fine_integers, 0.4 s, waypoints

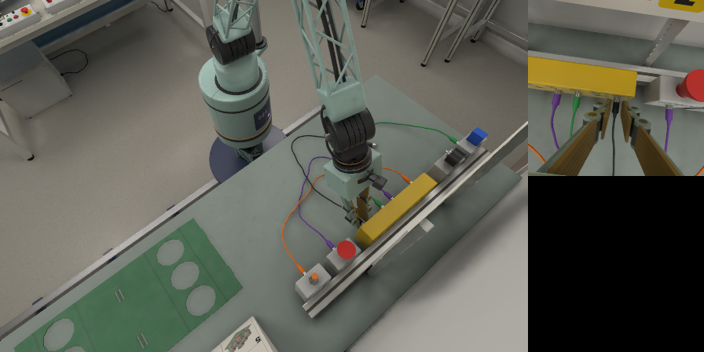R 701 -325 75, 31 -10 -95, -32 -95 0, 23. Base. Camera 703 -707 953, -31 35 -88, 84 54 -8
70088,-32524,7488,30090,-4992,5023,2262,0,0,0

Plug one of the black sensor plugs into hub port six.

70023,-32448,7488,30080,-4998,5049,1258,1,-18,0
